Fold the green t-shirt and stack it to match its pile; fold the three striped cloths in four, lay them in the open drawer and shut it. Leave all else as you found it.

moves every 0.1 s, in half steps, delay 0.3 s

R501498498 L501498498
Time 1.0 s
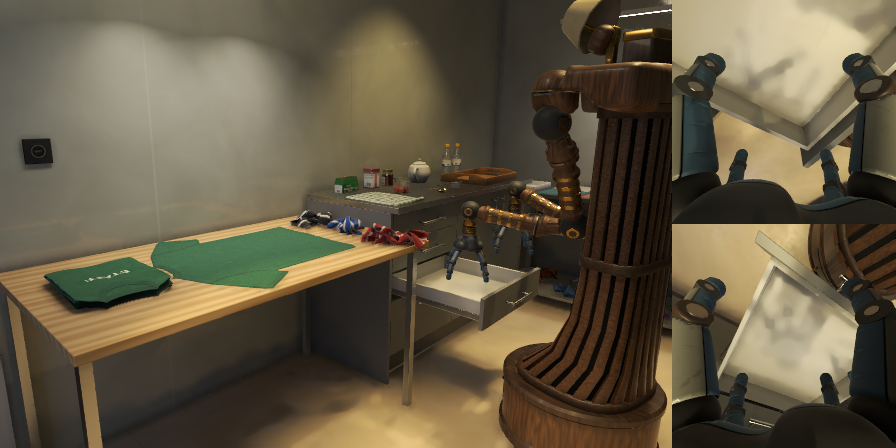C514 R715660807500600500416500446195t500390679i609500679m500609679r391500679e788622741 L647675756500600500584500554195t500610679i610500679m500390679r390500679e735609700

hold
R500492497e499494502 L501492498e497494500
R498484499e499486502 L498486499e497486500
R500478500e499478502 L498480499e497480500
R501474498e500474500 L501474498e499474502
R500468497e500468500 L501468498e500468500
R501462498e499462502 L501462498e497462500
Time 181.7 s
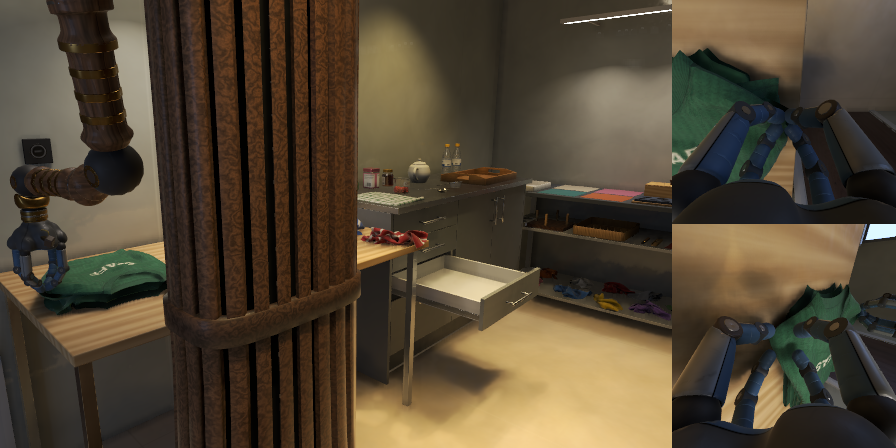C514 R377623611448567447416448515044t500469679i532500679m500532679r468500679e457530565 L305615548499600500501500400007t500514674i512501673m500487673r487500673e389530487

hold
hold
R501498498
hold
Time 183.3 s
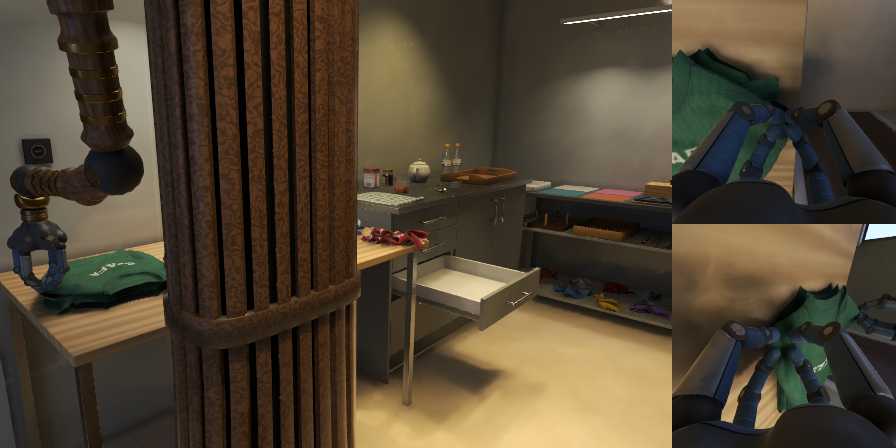C514 R373623607448567447416448516015t500481675i517500674m500516674r484500674e457531563 L305615548499600500501500400007t500514674i512501673m500487673r487500673e389530487

Rt500487507i516501509m500515509r485501509
Rt500491507i511501509m500510509r489501509
Rr491501508
Rt500499503i502501504m500502504r498501504
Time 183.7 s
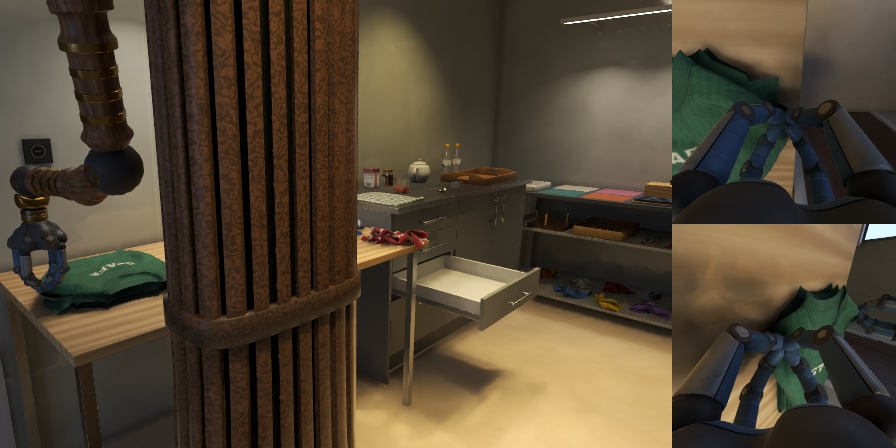C514 R373623607448567447416448516001t500488671i509499669m500509670r491499670e457531563 L305615548499600500501500400007t500514674i512501673m500487673r487500673e389530487

Rt500503501i497500501m500497501r503501501
Rt500505500i496500500m500495500r505500500
Rt500505500i495500500m500494500r505500500
Rt500505500i495500500m500494500r505500500
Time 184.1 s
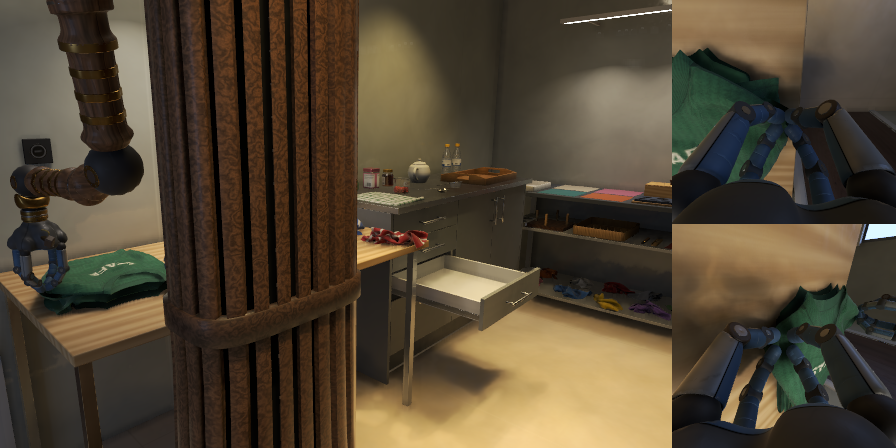C514 R373623607448567447416448516020t500479678i520500678m500519679r481500679e457531563 L305615548499600500501500400007t500514674i512501673m500487673r487500673e389530487

Rt500505500i495500500m500494500r505500500
Rt500505500i495500500m500494499r506500500
Rt500505500i494500500m500492501r506500500
Rt500506499i494500499m500491500r508500500
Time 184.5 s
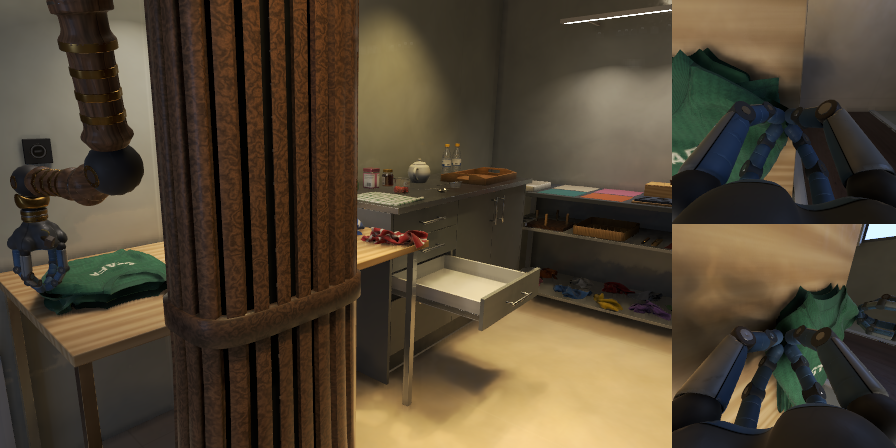C514 R373623607448567447416448516009t500485679i515500679m500513680r486500679e457531563 L305615548499600500501500400007t500514674i512501673m500487673r487500673e389530487

Rt500507499i491500500m500490498r510500499
Rt500508498i490500499
Rt500510499i489500498r510500497
Rt500515495i483500492m500482492r518500492
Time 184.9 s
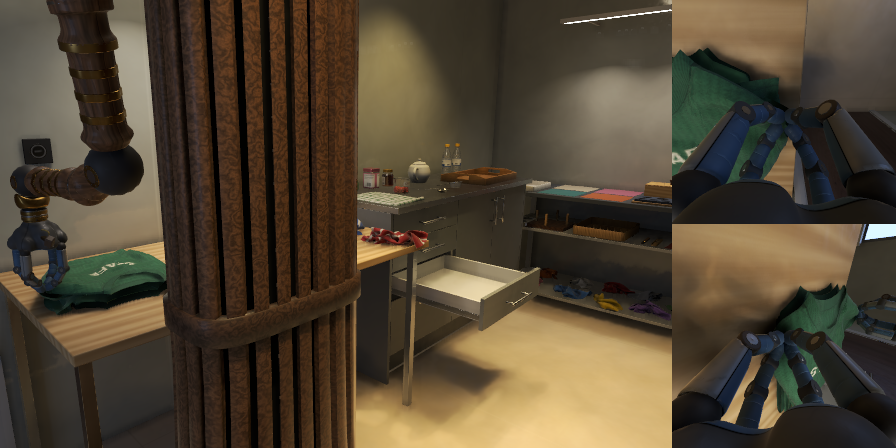C514 R373623607448567447416448516003t500488680i512500681m500511683r488500682e457531563 L305615548499600500501500400007t500514674i512501673m500487673r487500673e389530487

Rt500526483i462500477m500462477r538500477
Rt500536471i446500459m500445458r555500458
Rt500538469i442500454m499441452r557499453
Rm499443453
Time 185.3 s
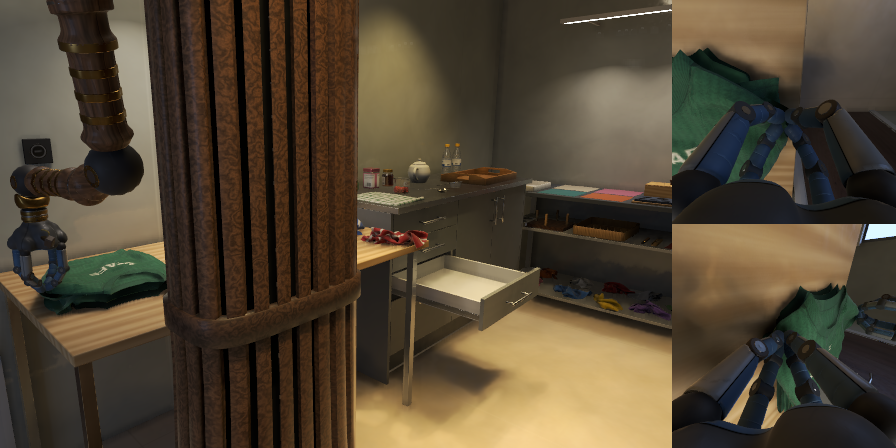C514 R373623607448567447416448516002t500490683i511500684m500511684r489500684e457531563 L305615548499600500501500400007t500514674i512501673m500487673r487500673e389530487

Rt500538471
Ri444501454
hold
hold
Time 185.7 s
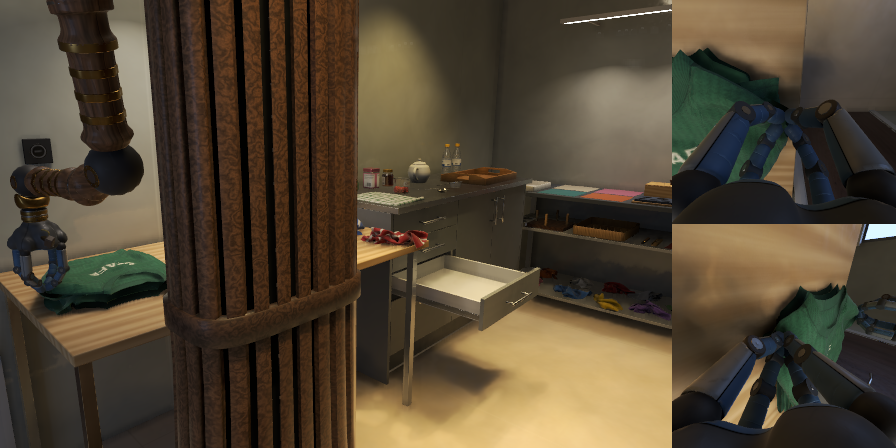C514 R373623607448567447416448516000t500490681i509499683m500509683r492500683e457531563 L305615548499600500501500400007t500514674i512501673m500487673r487500673e389530487

hold
hold
hold
hold
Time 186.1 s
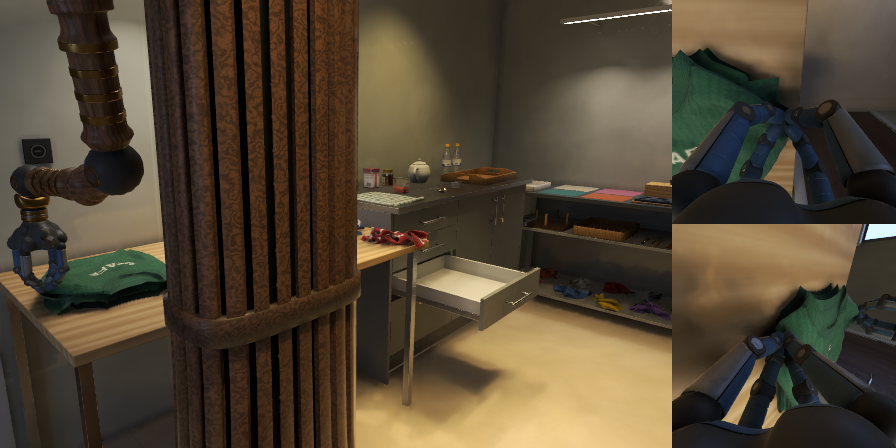C514 R373623607448567447416448516000t500490681i509499683m500509683r492500683e457531563 L305615548499600500501500400007t500514674i512501673m500487673r487500673e389530487

hold
hold
hold
hold
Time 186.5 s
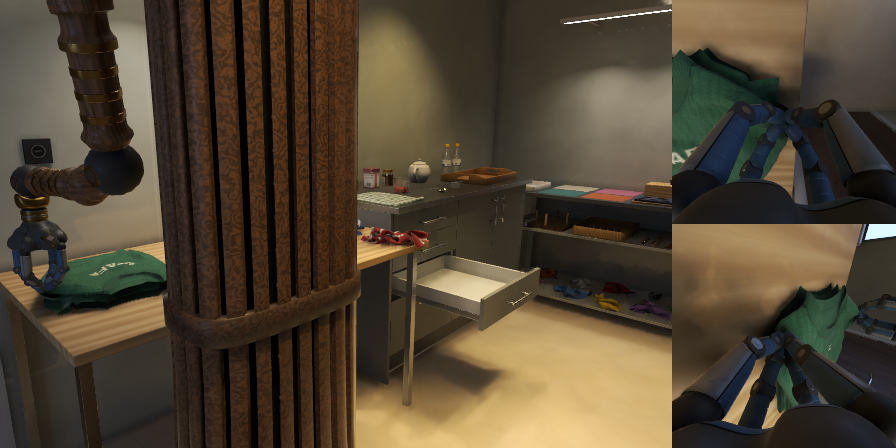C514 R373623607448567447416448516000t500490681i509499683m500509683r492500683e457531563 L305615548499600500501500400007t500514674i512501673m500487673r487500673e389530487

hold
hold
hold
hold
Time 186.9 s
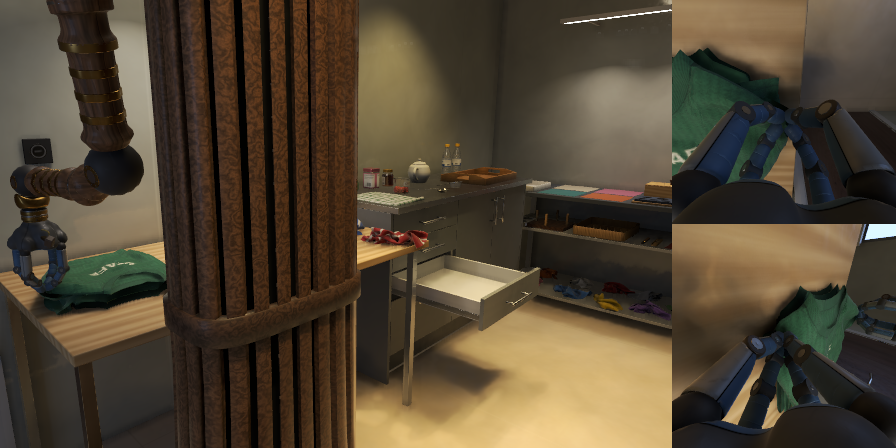C514 R373623607448567447416448516000t500490681i509499683m500509683r492500683e457531563 L305615548499600500501500400007t500514674i512501673m500487673r487500673e389530487

hold
hold
hold
hold
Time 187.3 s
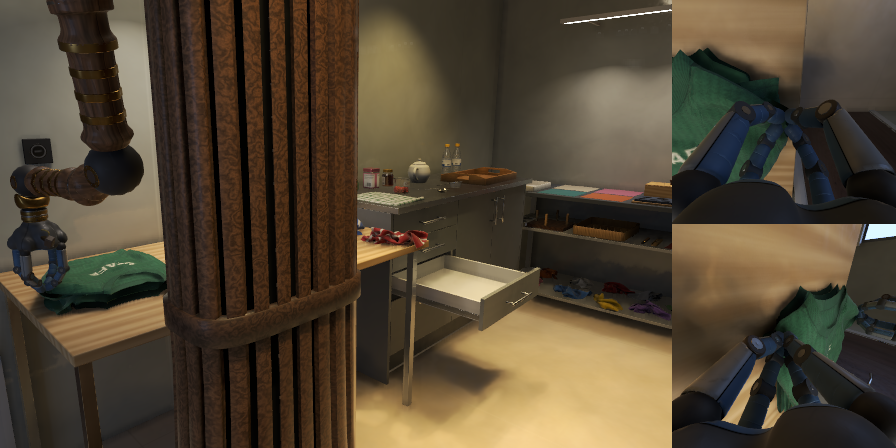C514 R373623607448567447416448516000t500490681i509499683m500509683r492500683e457531563 L305615548499600500501500400007t500514674i512501673m500487673r487500673e389530487

hold
hold
hold
hold
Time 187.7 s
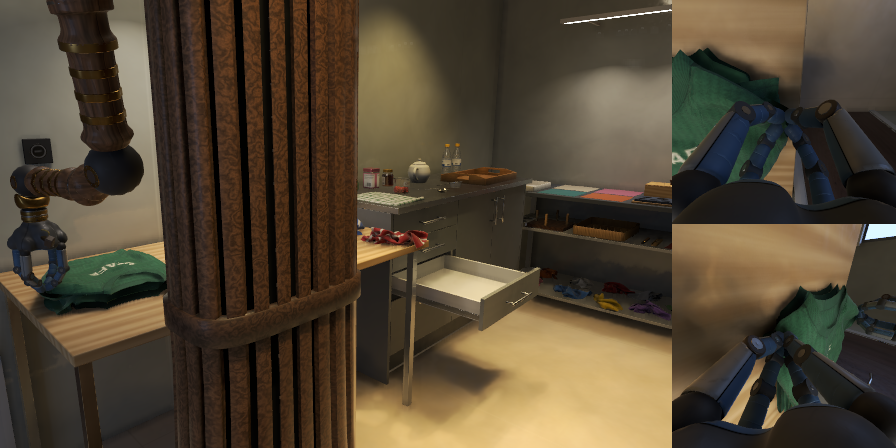C514 R373623607448567447416448516000t500490681i509499683m500509683r492500683e457531563 L305615548499600500501500400007t500514674i512501673m500487673r487500673e389530487

hold
hold
hold
hold
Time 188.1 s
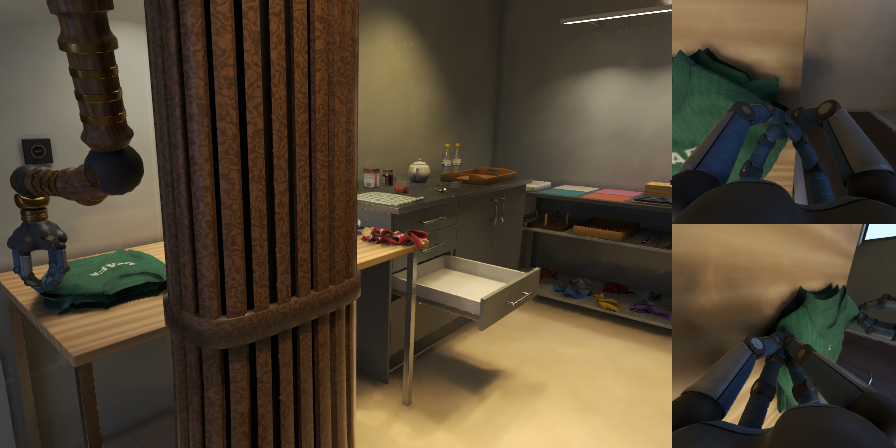C514 R373623607448567447416448516000t500490681i509499683m500509683r492500683e457531563 L305615548499600500501500400007t500514674i512501673m500487673r487500673e389530487

hold
hold
hold
hold
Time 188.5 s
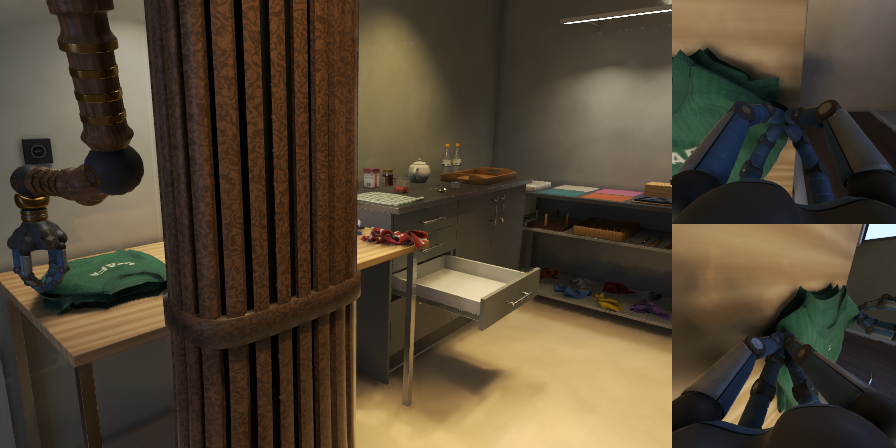C514 R373623607448567447416448516000t500490681i509499683m500509683r492500683e457531563 L305615548499600500501500400007t500514674i512501673m500487673r487500673e389530487

hold
hold
hold
hold
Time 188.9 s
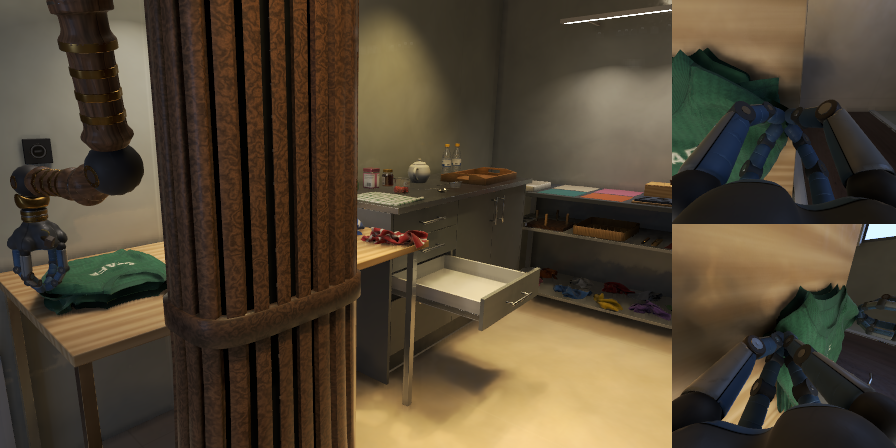C514 R373623607448567447416448516000t500490681i509499683m500509683r492500683e457531563 L305615548499600500501500400007t500514674i512501673m500487673r487500673e389530487

hold
hold
hold
hold
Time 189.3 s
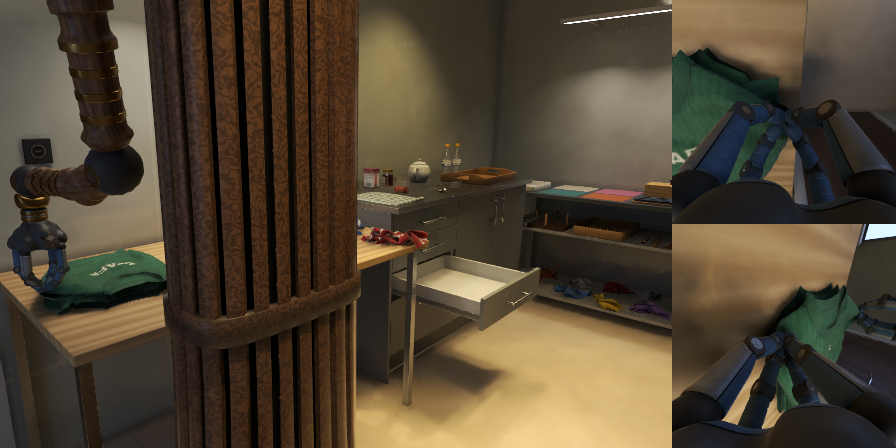C514 R373623607448567447416448516000t500490681i509499683m500509683r492500683e457531563 L305615548499600500501500400007t500514674i512501673m500487673r487500673e389530487

hold
hold
hold
hold
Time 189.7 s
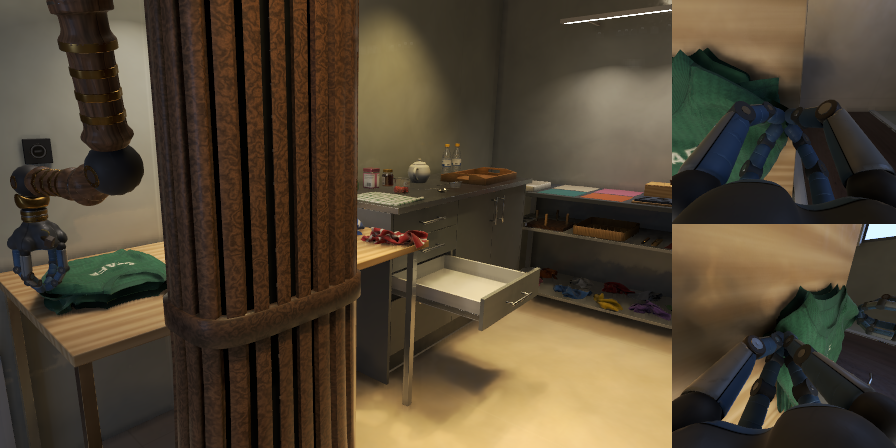C514 R373623607448567447416448516000t500490681i509499683m500509683r492500683e457531563 L305615548499600500501500400007t500514674i512501673m500487673r487500673e389530487

R505488503502500497500t500537472i447501458m500447458r553500458 L500498497
R511478508506500495500t500530479i455501467m500454467r545500467 L497498493
R515474510506500495500t500511491i482501487m500481486r518500487 L497498493
R513476509506500495500t500504497i500501498m500499498r500500498 L497500493
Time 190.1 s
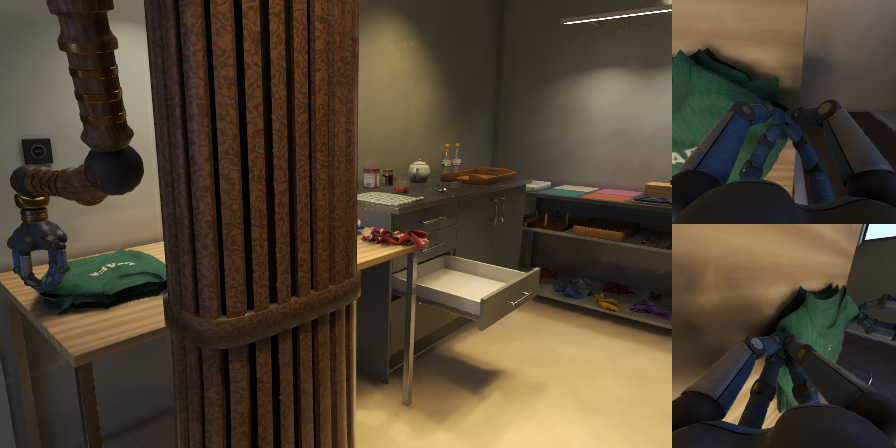C514 R373623607448567447416448516000t500490681i509499683m500509683r492500683e457531563 L305615548499600500501500400007t500514674i512501673m500487673r487500673e389530487

R513476509506500495500t500498497i504501496m500504496r496501496 L497500493
R511476508507500493500t500502498i498501496m500499496r501500496 L497498493
R500480497512500486500t500497498i503500496m500502496r497500496 L494500491
R491484481518498481500t500500499i499500498m500499498r501500498 L494502488
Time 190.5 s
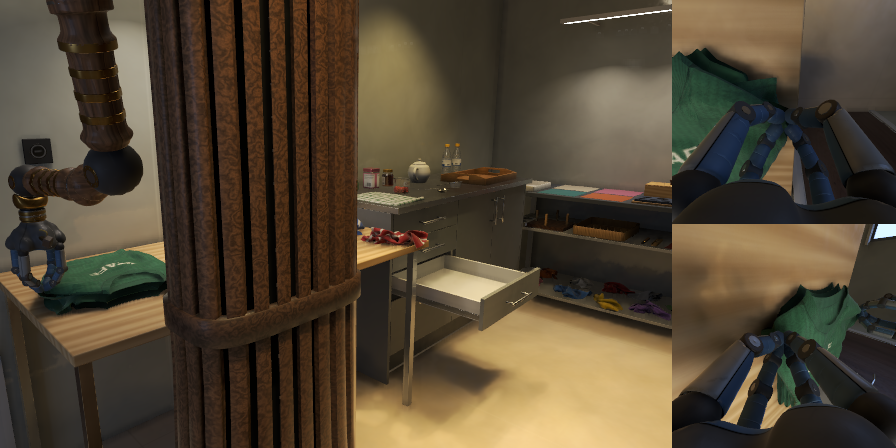C514 R375619609451571450414450514001t500489681i510499683m500509683r491499683e460532560 L304615548499600500501500400007t500514674i512501673m500487673r487500673e389530487

R487486474522498479500t500495500i505500499m500504499r495500499 L493500485
R487486474523500477500t500498501i502500500m500502500r498500500 L494500484
R487486474523500477500t500492501i507500500m500507500r493500500 L493502485
R487486474522500479500t500498500i502500500m500503500r498500500 L494502488
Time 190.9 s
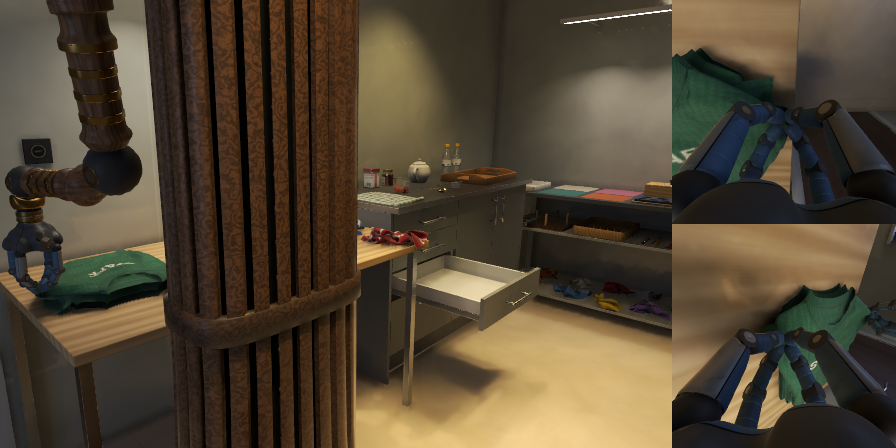C514 R376614610459581458409458508006t500487679i513500679m500513679r487500679e462533555 L303615546500600500501500400007t500514674i512501673m500487673r487500673e388530486

R487486476522500479500t500493500i507500500m500507500r493500500 L495500489
R487486476521500478500t500499499i502500500m500502500r498500500 L495500487
R489488475521500478500t500494500i507500500m500507500r493500500 L495502487
R487488476522500479500t500499500i502500500m500502500r498500500 L495502487
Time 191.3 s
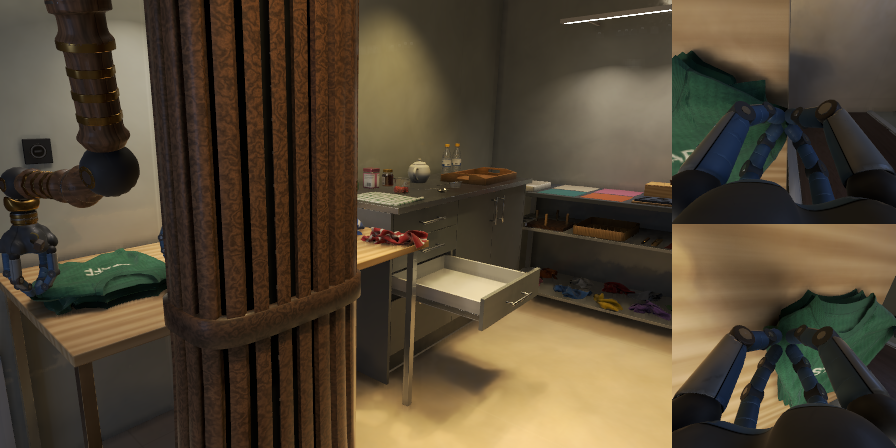C514 R374612604474593473404474502017t500481679i518500679m500518679r482500679e465534549 L301616543500600500501500400007t500514674i512501673m500487673r487500673e387530485

R486486475522500479500t500493500i507500500m500507500r493500500 L493500485
R487486476522500479500t500493500i507500500m500507500r493500500 L495500487
R493492485514500488500 L499500492
hold
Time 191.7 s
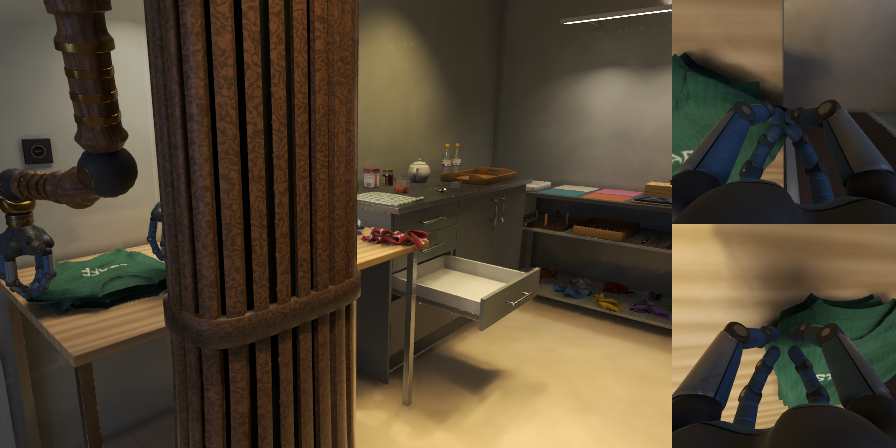C514 R371610600490599490401490499026t500477679i523500679m500523679r477500679e464534547 L300617541500600500501500400007t500514674i512501673m500487673r487500673e387531484

hold
hold
hold
hold
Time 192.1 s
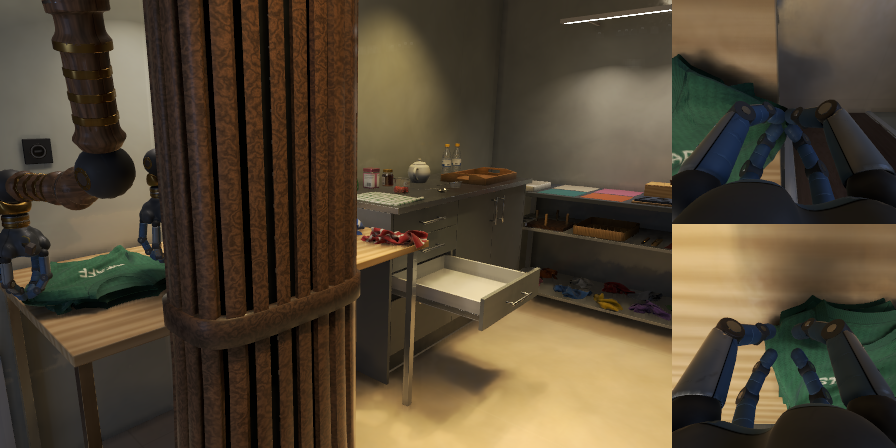C514 R370608597500600500400500499039t500471679i529500679m500529679r471500679e462534547 L299617539500600500501500400007t500514674i512501673m500487673r487500673e386531483

R499510492t500501500m500499500
R498522486
R496526485t500504498i495500498m500495498r505500498
R496526485t500501500i498500500m500499500r502500500
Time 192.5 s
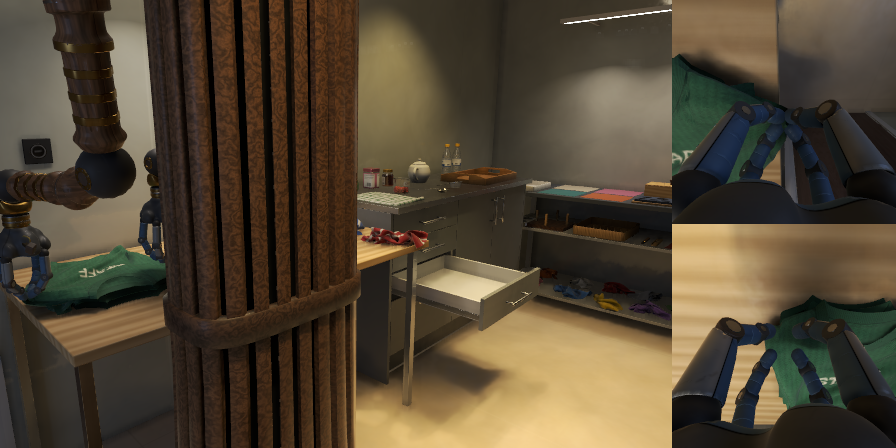C514 R370608598500600500400500499040t500470679i530500679m500530679r471500679e462534547 L299617539499600500501500400007t500514674i512501673m500487673r487500673e386531483

R496526485t500503499i496500499m500496499r504500499
R498526486t500499501i501500501m500501501r499500501
R500520490500500500500
R501514496
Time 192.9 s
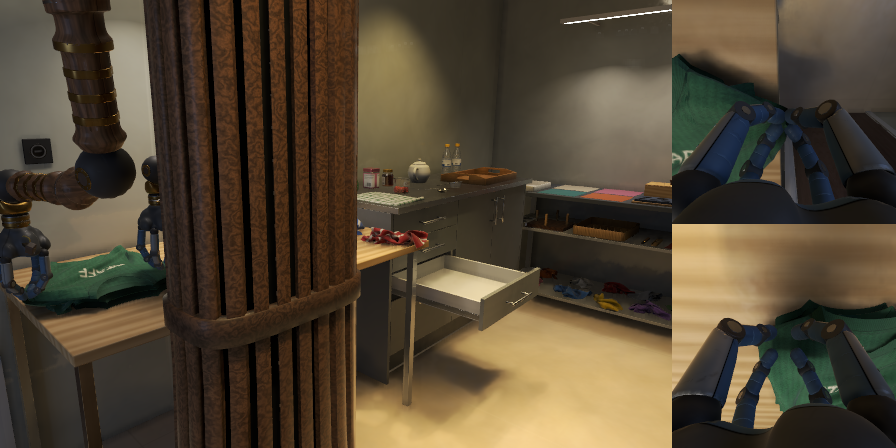C514 R369614595500600500400500499034t500473678i527500678m500527678r473500678e461534547 L299617539499600500501500400007t500514674i512501673m500487673r487500673e386531483

R501512498
R501512498
R503512500
R503512500
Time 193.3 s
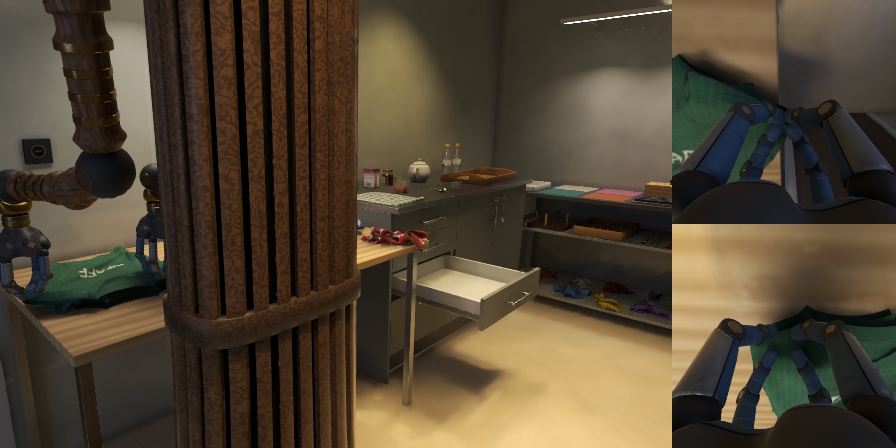C514 R368619593500600500400500499035t500472679i527500679m500527679r473500678e461534547 L299617539499600500501500400007t500514674i512501673m500487673r487500673e386531483

hold
R501502498
Rm500501500
hold
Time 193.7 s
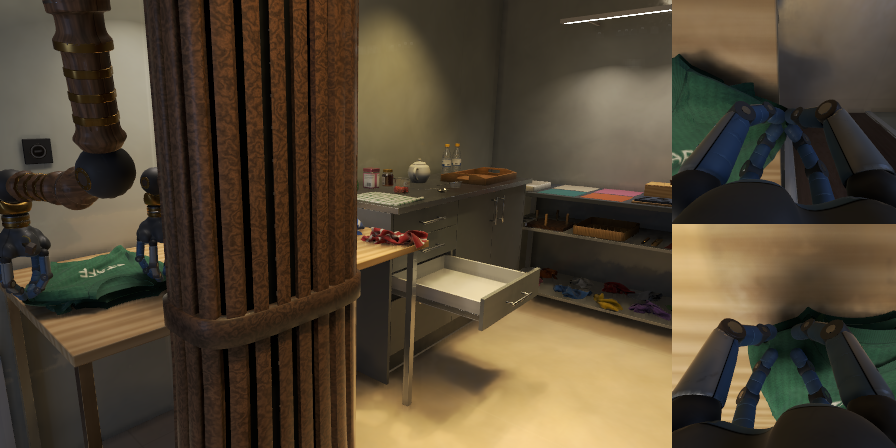C514 R368622593500600500400500499035t500472679i528500679m500527679r473500679e461533547 L299617539499600500501500400007t500514674i512501673m500487673r487500673e386531483

hold
Rt500502500i499500500m500500501r501499501
Rt500505500i495500500m500496500r504500500
Rt500505500r505500500
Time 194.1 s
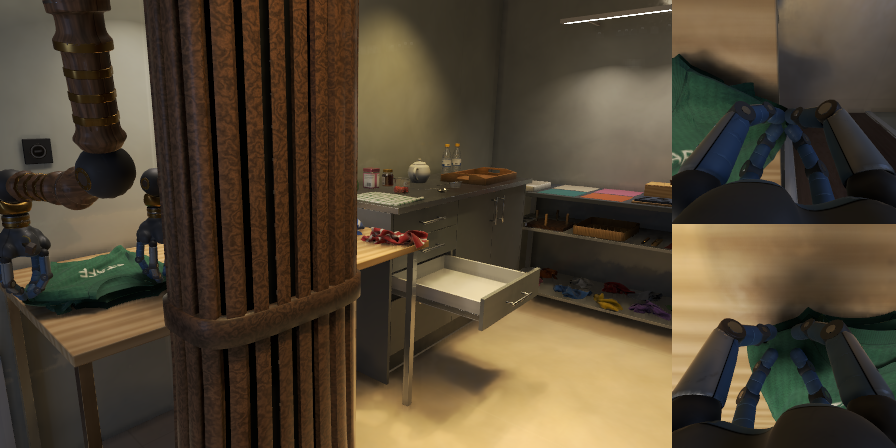C514 R368622593500600500400500499035t500472679i528500679m500527678r473500679e461533547 L299617539499600500501500400007t500514674i512501673m500487673r487500673e386531483

Rt500504500i495500500m500495500r505500500
Rt500505498i493500497m500493497r508500497
Rt500501500i499500500m500499500r501500500
Rt500503499i495500498m500496498r505500498
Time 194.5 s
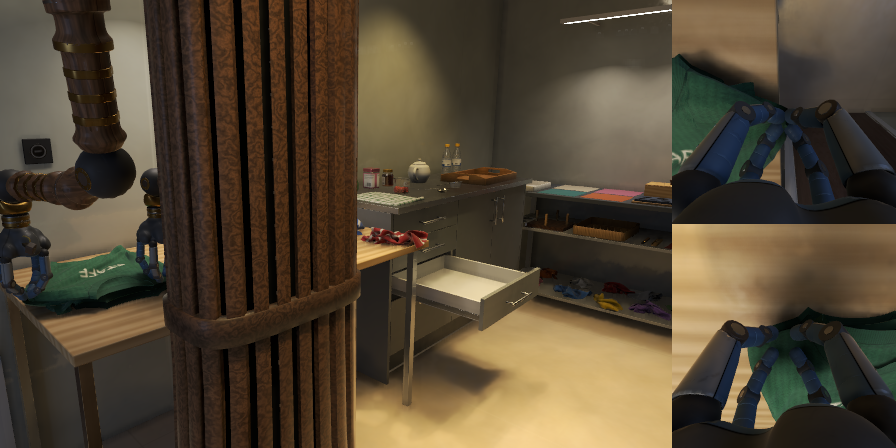C514 R368622593500600500400500499029t500476679i525500679m500525679r475500679e461533547 L299617539499600500501500400007t500514674i512501673m500487673r487500673e386531483

Rt500511494i484500492m500485492r515500492
Rt500503500i498500501m500499501r502500501
Rt500501502i500500503m500501503r500500503
Rt500498504i504500505m500504505r496500505
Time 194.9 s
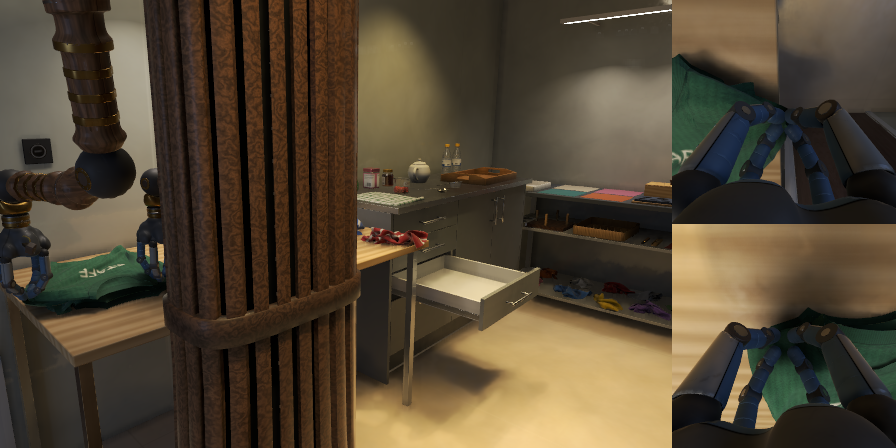C514 R368622593500600500400500499022t500479678i520500678m500521677r480500678e461533547 L299617539499600500501500400007t500514674i512501673m500487673r487500673e386531483

Rt500500501i502500501m500501502r498500501
Rt500511494i483500491m500485492r516500491
Rt500501500i499500500m500500501r501500500
Rt500503501i498500502m500498502r501500502
